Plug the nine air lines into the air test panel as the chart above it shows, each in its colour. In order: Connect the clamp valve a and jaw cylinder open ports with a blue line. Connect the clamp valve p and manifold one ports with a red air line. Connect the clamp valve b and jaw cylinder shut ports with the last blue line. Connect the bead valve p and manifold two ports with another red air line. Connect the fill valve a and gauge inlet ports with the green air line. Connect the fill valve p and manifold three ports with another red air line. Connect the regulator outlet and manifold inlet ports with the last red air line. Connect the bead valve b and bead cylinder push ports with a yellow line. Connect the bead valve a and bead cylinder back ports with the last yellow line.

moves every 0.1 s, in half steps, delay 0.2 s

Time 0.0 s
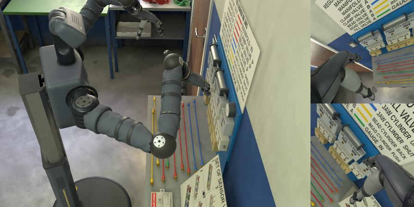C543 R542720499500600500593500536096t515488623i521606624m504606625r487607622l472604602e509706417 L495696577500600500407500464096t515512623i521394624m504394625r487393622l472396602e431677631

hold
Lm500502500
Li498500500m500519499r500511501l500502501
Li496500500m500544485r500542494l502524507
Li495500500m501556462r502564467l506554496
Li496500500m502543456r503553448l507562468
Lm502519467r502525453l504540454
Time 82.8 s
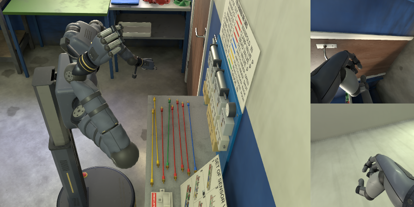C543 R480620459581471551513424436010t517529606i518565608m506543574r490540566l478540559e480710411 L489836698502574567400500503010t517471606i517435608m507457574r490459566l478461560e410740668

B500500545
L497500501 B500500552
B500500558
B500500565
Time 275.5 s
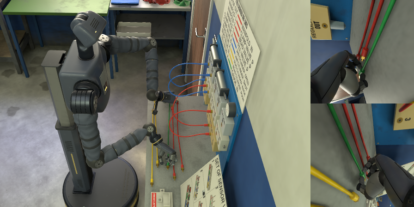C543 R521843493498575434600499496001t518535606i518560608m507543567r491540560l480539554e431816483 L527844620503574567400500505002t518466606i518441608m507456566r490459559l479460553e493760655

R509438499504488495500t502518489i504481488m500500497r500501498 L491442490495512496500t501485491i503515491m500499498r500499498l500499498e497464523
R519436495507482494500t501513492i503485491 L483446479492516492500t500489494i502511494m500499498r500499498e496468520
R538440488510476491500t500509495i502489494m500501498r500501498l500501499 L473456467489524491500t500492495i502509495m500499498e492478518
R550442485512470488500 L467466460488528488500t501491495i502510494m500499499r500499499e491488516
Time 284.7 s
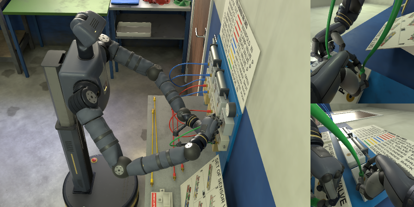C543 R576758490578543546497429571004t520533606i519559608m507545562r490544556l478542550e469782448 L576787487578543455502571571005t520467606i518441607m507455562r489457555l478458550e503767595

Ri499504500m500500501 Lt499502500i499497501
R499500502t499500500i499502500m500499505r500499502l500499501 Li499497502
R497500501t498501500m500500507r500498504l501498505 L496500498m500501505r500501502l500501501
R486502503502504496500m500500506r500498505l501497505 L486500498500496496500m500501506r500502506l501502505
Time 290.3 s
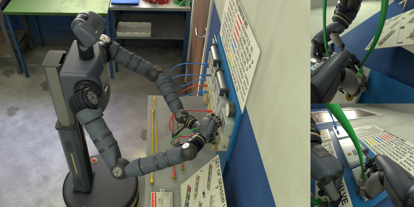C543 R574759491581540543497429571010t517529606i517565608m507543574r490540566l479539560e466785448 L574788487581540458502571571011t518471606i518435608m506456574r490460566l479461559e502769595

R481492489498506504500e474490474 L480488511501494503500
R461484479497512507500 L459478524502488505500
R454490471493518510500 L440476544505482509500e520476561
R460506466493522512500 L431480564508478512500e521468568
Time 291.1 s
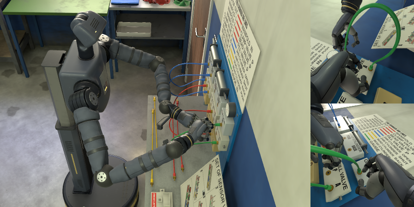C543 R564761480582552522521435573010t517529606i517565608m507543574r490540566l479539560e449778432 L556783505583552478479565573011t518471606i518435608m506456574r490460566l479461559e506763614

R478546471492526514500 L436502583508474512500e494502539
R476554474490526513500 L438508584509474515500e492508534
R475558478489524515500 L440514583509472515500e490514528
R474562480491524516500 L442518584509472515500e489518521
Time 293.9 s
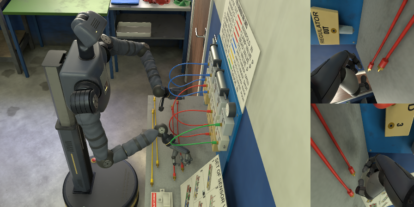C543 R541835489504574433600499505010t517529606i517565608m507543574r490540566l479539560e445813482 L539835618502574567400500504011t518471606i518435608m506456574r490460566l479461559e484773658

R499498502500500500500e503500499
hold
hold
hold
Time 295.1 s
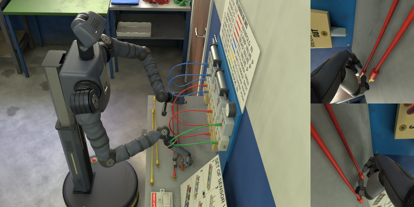C543 R541844490503574433600500504010t517529606i517565608m507543574r490540566l479539560e445813483 L540844617503574568400500504011t518471606i518435608m506456574r490460566l479461559e484777655

hold
Rt501502500i501496500 Lt500497500i500504500
Rt501503500i501495500 Lt500496500i500505500
hold
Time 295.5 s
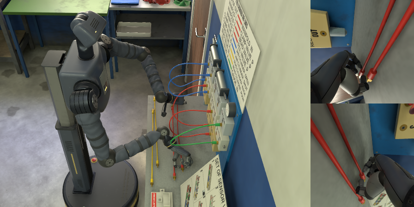C543 R541844490503574433600499504010t517529606i517565608m507543574r490540566l479539560e445813483 L540844617503574567400501504010t517471606i518435608m506456574r490460566l479461559e484778655

Rt500503500i500495500 Lt501497500i501505500
Rt500503500i500495500 Lt500498500i500505500
Lt500498500
Rt500499500i500500501 Lt500501500i500501500
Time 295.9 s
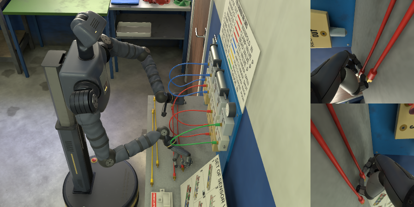C543 R541844490503574433600499504004t517532606i518560608m507543574r490540566l479539560e445813483 L540844617503574567400501504004t517467606i518440608m506456574r490460566l479461559e484778655

Rt501505497i501494497m500500499r500500499l500500499 L499504502t501495497i501507496m500500499r500500499l500500499
Rt502513493i503487492m500500497r500500497l500500497 Lt502487493i503514492m500500497r500500497l500500497
Rt503519489i504482488l501500497 Lt503481489i504518488l501500497
Rm500500497r500500497 Lm500500497r500500497
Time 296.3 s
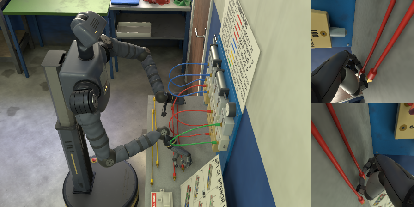C543 R541844490503574433600499504002t517534605i519559607m507543573r490540565l479539559e445813483 L540844617503574567400501504002t517466605i518441607m506456573r490460565l478461558e484778655

Rt502519490i502481488m500500497r500500497l501501497 Lt503481489i504519488m500500497r500500497l501499498
Rm500500497 Lm500500497l500500498
Ri504481488m500500497r500500497 Lm500500497r500500497l500500498
Rm500500497r500501497l500500498 Lm500500497r500500497l500500498
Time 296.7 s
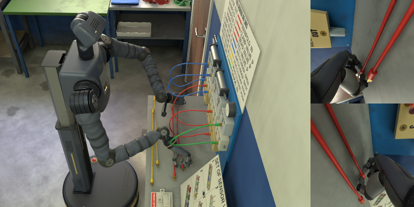C543 R541844490503574433600499504002t517534606i519559607m507543569r490540561l479540555e445813483 L540844617503574567400501504002t518466606i518441608m506456569r491460561l479460555e484778655

R500502500 L500500500499502502500
R500480500502498501500t503519489m500500497r500501497l500500498 L500480500499504502500m500500497r499499498l500499498
R499458502503494499500 L497456497498506499500
R501448503502488496500t502515491i503484490m500501497l500501498 L482442490497512497500t501484491i503515491m500500497r500499498l500499498
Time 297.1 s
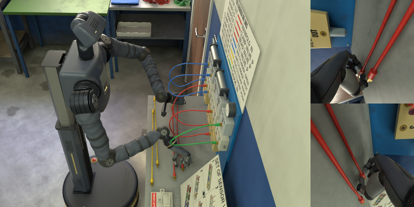C543 R541843490503575434600500505002t517534606i518559608m507543566r490541558l479540553e445813483 L540842617503574567400500505002t519466606i518441608m506456566r490460558l479460553e484777656

R506454502503480493500t501511494i502488493r500501498 L462446486497520497500t499489494i502511494m500499497r500499498l500499498e490472533
R513472501506474492500t501508496i502491495m500501498 L440456478495526496500t499490495i502510495e482476536
R516488498508470491500m500501499l500501499 L426464470493532495500t500488493i502512493m500499499r500499499l500499499e473484536
R516496498509466489500r499501500 L425468457493534495500t501486492i503514492r500498500e477492527
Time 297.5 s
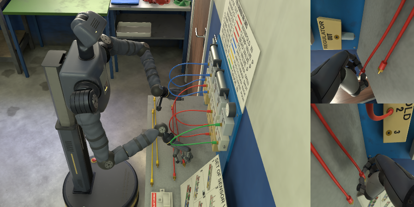C543 R543833491515576437598495518002t517534606i518558608m507544563r490542556l479541551e444812477 L533831614514576564402503519002t518466606i518441608m506455562r490459556l478459551e481771663

R513496499508466486500t501509495i502490494 L434462445493536495500t502484491i504516490e488494512
R510496498507466488500t501511494i501488493 L449454432493534495500t502482489i504517488e505496498
R506498496509466489500t502513492i502486491 L462448421493534495500t502481488i504519487
R504498495509466489500t501511494i502488493 L474446413495534496500
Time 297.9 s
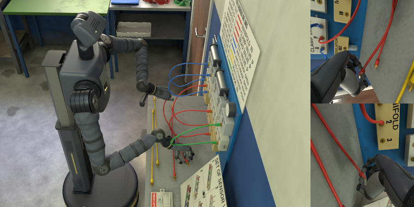C543 R547833491536577448590485541003t518534606i519558608m507545562r490543556l478542550e440809466 L520823602533578554410509543003t518466606i518441608m506455562r490457556l478458550e478770666

R502498496509468489500t501514492i503486491 L483446412495532496500t502482489i504517488
R501498498508470491500t501516491i503485490 L490446411493530495500t502484491i503516490r499500499e541496457
R501498498507472490500t501515492 L493446410493530495500t501489494i502512493e545490452
R501498498507472490500t501510495i501489494r500501499l500501500 L499446410495530496500t501492495i502509495
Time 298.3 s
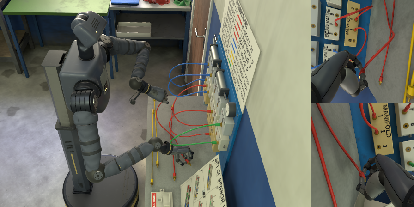C543 R548832491553576463577476559002t518534606i519558608m507545562r490543556l478542550e436803453 L516811583547578541423514562003t518466606i518442608m506455562r490457556l478458550e485770659

R501500498508472491500t501508496i500491495 L506446411495528496500
R504498502508472491500t501509495i501490494 L512448412493528495500
R505496504508472491500t501508496i502491495 L519450410493530495500t501490495i502510494e538474458
R506494507506470492500 L529452412493530495500e535466459
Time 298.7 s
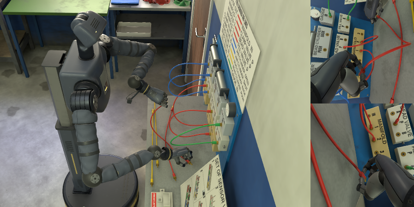C543 R549832492564573479561467572003t517534606i518558608m507545562r490543555l478542550e436795443 L518800563557577527439519577003t518466606i519442608m506455562r490457555l478458550e494768648

R509494510506470492500t501509495i502490494 L536454416493530497500t501489494i502512492e528466464
R510494513508472491500 L546460418493528497500t501487493i501514491e525468472
R510494517508474491500i502491494 L554462421493528495500t502485492i501515490
R513492521506474492500t501508496 L563466425493528495500t503484491i500517488
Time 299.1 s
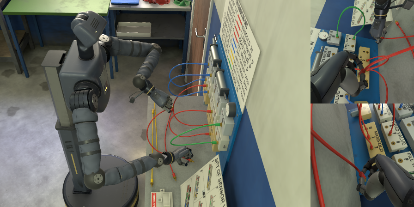C543 R551830495572569497542460581003t517534606i518558608m507545562r490544555l478542550e442785435 L525790544564576511457524587002t517465605i522442608m506455562r489457555l478458550e501761640

R516490522506474492500i502491495 L567472426493528497500t504482490i501519487
R518488523506476492500 L571478426493526497500i504519486
R520488524506476492500 L575484428493526495500e517472466
R523484527505476493500 L575492428495526496500
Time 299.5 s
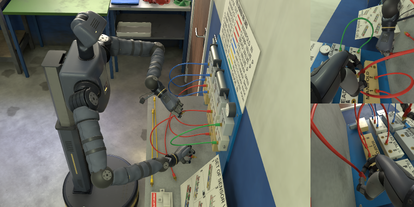C543 R554828500576564514524454585002t518534606i519558608m507545562r490544555l478542550e452776432 L539784527567574495476528593002t516465606i519442609m506455562r489457555l478458550e505755633

R527482529505476493500 L577502428495524496500
R530480531505478493500 L577512433493522497500
R532478531504482495500 L574520440494518498500
R532480527503486497500 L562520453496514498500
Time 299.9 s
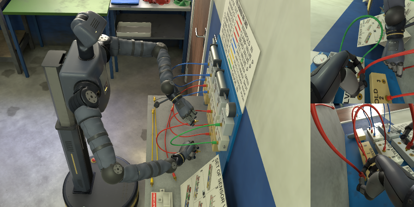C543 R560824506575559529506450586002t518534606i519557607m507545562r490544555l478542550e463771435 L555784511566572481493532595001t517465606i518442608m506455562r489457555l478458550e509750622

R528482521503490497500 L549518462497510497500
R528482516 L539518475497506497500
R529482513501498498500 L530518487498504499500
R520490509 L517512496t504483491i504517488
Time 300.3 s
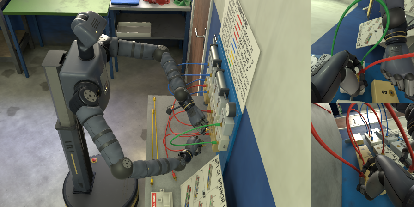C543 R566820511574557536499448585002t517534606i519557608m507545562r490544555l478542550e471769439 L566787502566571474501533594001t517465606i518442608m506455562r489457555l478458550e510748612

R507496503 L506504501t503485492i503515489
Lt503490495i503511493r500499499
Lt502493497i502508495
Li500509494
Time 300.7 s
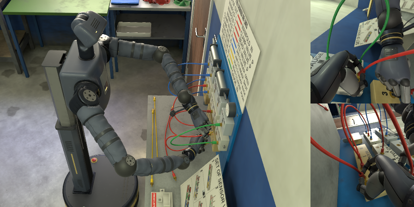C543 R569819512574556537498448585002t517534606i519557608m507545562r490544555l478542550e473769440 L569789501565571473502534594001t518465605i520442608m506455562r490457555l478458550e510747610

Lr500500501
hold
hold
hold
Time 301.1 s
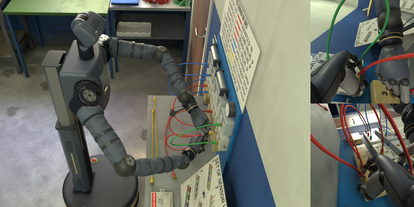C543 R569819512574556536498448585002t517534606i519558608m507545562r490544555l478542550e473769440 L569789502565571473502534594002t518466606i519442608m506455562r490456556l478458550e510747610

hold
hold
hold
hold
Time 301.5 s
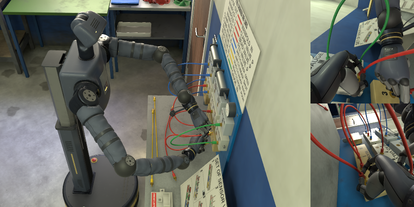C543 R569819512574556537498448585002t518534606i519558608m507545562r490544555l478542550e473769440 L569789502565571473502534594002t518466606i519443608m506455562r490456556l478458550e510747610

hold
hold
hold
hold
hold
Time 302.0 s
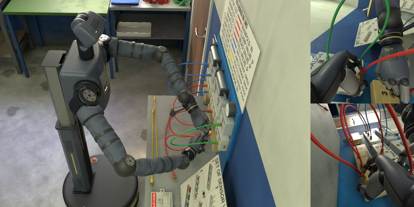C543 R569819512574556536498448585003t518534606i519558608m507545562r490544555l478542550e473769440 L569789502565571473502534594002t518466606i519443608m506455562r490456556l478458550e510747610

hold
hold
hold
R506498501501496507500 L503506497500504511500
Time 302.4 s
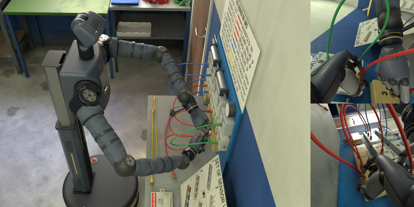C543 R569819512574556536498448585003t518534606i519558608m507545562r490544555l478542550e473769440 L569789502565571473502534594002t518466606i519443607m506455562r490456556l478458550e510747610

R512498497501492513500 L508508497500506520500
R515496496t502509496i501490494 L513500499500502515500t501491496
R512498497t502508496i501491494 L513498501i501508495
R508498501 L508498501
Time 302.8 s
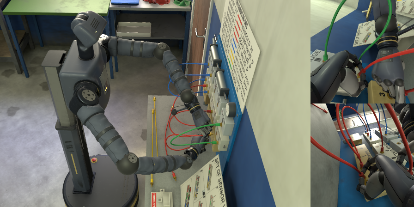C543 R571819512569560539498447585003t518534606i519558608m507545562r490544555l478542550e477766442 L570790501558576472501534594002t518466606i519443607m506455562r490456556l478458550e511737606

R508496501t501509496 L507496503
R508498501 L508496501
R509498499 L511498500
R507498499 L507500499
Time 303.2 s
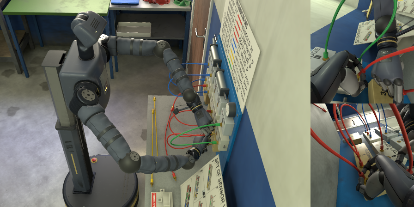C543 R573818512569560539498447585003t519533607i519557608m507545562r490544555l478542550e478766443 L572790501558577472501534594002t518466606i519443607m506455562r490456556l478458550e511733604

R508496497 Lt501492496i501507496
R507496499501504494500t500511495i502490495 L499500497501500494500t501493497
R504496500500508489500t499509495i501491495 L500496500500496485500i501506497
R501496498499506491500t499508496i501493496 L502496505498492480500i501507496
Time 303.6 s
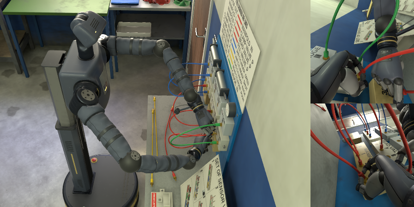C543 R574817512571559539498447585002t519534606i519557607m507545562r490544555l478542550e478766443 L573789501559576472502534594002t518466606i518443607m506455562r490456556l478458550e511734604

R502494496t499506497 L506492507499490478500t501491496i501508496
R501494498499502497500i501494496 L503492503501492478500t501490495i502509495
R501496498500504496500 L501494503499494482500t501488494i502511494
R501498498501504494500 L501496503498494484500t501489495i502510494
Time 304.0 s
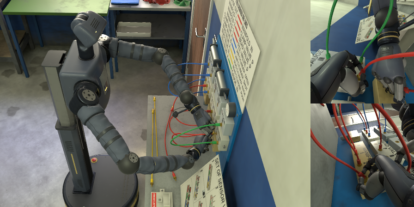C543 R574816511575556536498447585002t519534606i518557607m507545562r490544555l478542550e476768442 L573788502571566476501533594003t519466606i518442608m506455562r490456556l478458550e509752609

R501498498501504494500 L502498501497494486500t500494497i501506497r500500499
L504498502499496491500
Lt500493497
Lt500492496i502508496
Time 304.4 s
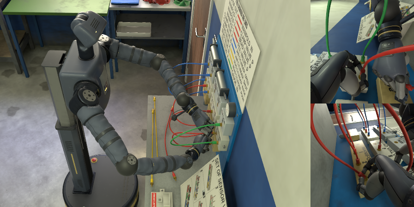C543 R574816510578553534498447585002t518534606i518558607m507545562r490544555l478542550e474770442 L574787502578559478501534594003t519466606i518442608m506455562r490457556l478458550e507760609

Lt500490495i502509494
Lt500488494i502511493
Lt500487493i502512492
R501500503 Lt501485492i503514491
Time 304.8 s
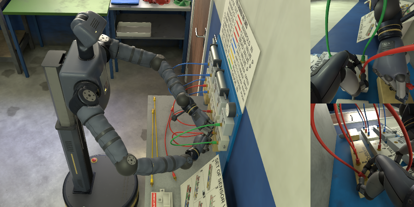C543 R574816511578553534498447585002t518534606i518558607m507545562r490544555l478542550e475770442 L574787502578559478501534594003t519466606i518442607m506455562r490457555l478458550e507760609

R500500504 Lt501484491
hold
Li503515491
hold
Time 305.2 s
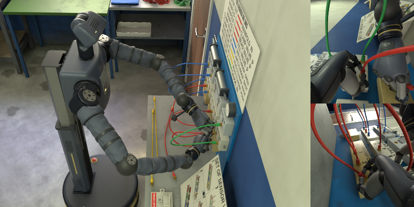C543 R574816511578553534498447585002t518534606i518558607m507545562r490544555l478542550e475770442 L574787502578559478501534594003t519466606i519442608m506455562r490457555l478458550e507760609

hold
R502500501
hold
hold
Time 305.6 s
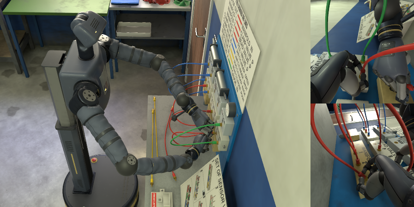C543 R574816511578553534498447585002t518534606i518558607m507545562r490544555l478542550e475770442 L574787502578559478501534594003t519466606i518442608m506455562r490457555l478458550e507760609

hold
hold
Lt500485492i503514491
hold
hold
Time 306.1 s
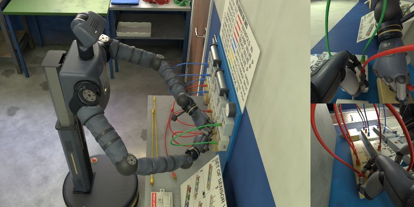C543 R574816511578553534498447585002t518534606i518558607m507545562r490544555l478542550e475770442 L574787502578559478501534594003t519466606i518442608m506455562r490457555l478458550e507760609

hold
hold
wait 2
R493500501 L504500502
R485500500t499507496i502491495 L506500502
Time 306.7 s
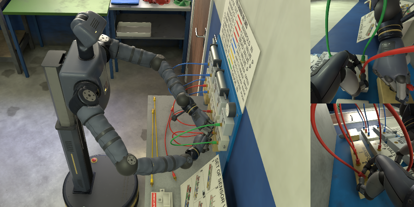C543 R574816511578553534498447585002t518534606i518558607m507545562r490544555l478542550e475770442 L574787502578559478501534594003t519466606i519442608m506455562r490457555l478458550e507760609

R480502500t499508496 L508500501
R483502499t499509496i502490495 L510502502
R491500501 L510502502
hold
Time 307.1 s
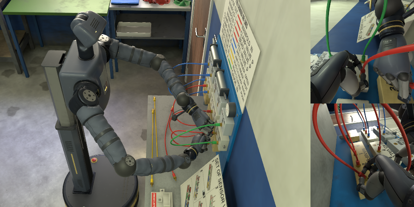C543 R571816511578553534498447585002t517534606i519558608m507545562r490544555l478542550e472770440 L574787502578559478501534594003t519466606i519442608m506455562r490457555l478458550e507760609

R501500503 L504502502500500500500
hold
hold
hold
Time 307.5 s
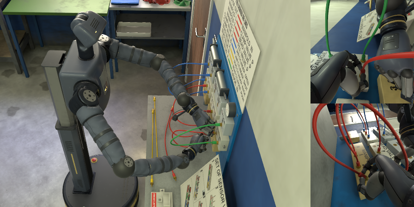C543 R571816511578553534498447585002t516534606i519558608m507545562r490544555l478542550e472770440 L575787502578558478501534594003t518466606i519442608m506455562r490457555l478458550e507760609

hold
hold
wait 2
R501512503
R502522505501498503500
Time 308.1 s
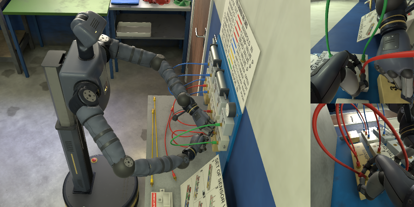C543 R571816511578553534498447585002t516534606i519558608m507545562r490544555l478542550e472770440 L575787502578558478501534594003t518466606i519442608m506455562r490457555l478458550e507760609

R501528507
R504528506498498504500
R502530505498498504500
R502526505501498503500
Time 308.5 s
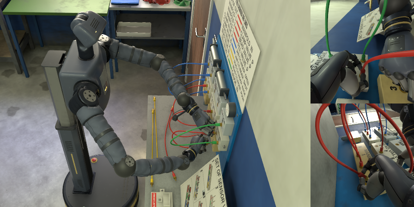C543 R571820512576554536498447585002t516534606i519558608m507545562r490544555l478542550e473772442 L575787502578558478501534594003t518466606i519442608m506455562r490457555l478458550e507760609

R502528505501498503500t502508497
R504526506499498502500
R510520502499498502500
R516510498
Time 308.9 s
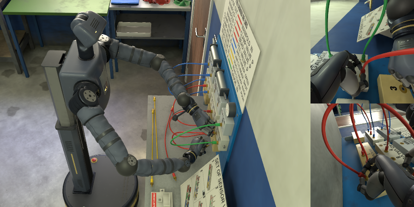C543 R571826513575555537498447585002t516534606i519558608m507545562r490544555l478542550e475775446 L575787502578558478501534594003t518466606i519442608m506455562r490457555l478458550e507760609

R519494495
R518486495
R513484495
R508484497
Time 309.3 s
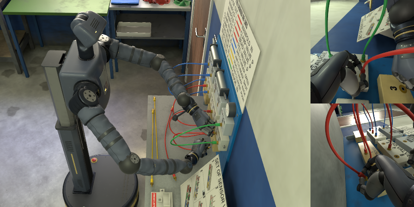C543 R574827513574556537497447585002t517534606i519557608m507545562r490544555l478542550e478774448 L575787502578558478501534594003t518466606i519442608m506455562r490457555l478458550e507760609

R501486498
R494488498
R493488497
R495488496t500511494i502490493
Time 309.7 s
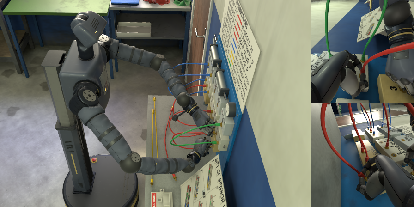C543 R575824512574556537498447585003t518533607i519557608m507545562r490544555l478542550e477772447 L575787502578558478501534594003t518466606i519442608m506455562r490457555l478458550e507760609

R497488497
R496490498t500514493i502488492l501499501
R483496499t500516491i503486491
R471500501t500518490i502485490
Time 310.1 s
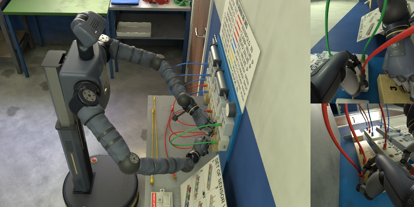C543 R574822511574556537498447585003t519533607i519557608m507545562r490544555l478542550e476771445 L575787502578558478501534594003t518466606i519442608m506455562r490457555l478458550e507760609

R475494502499496506500t502517490
R488484502499492513500t502512493i501489493l500501499
R499476502501492513500t502511494i502490494
R499478502499492513500i502491494
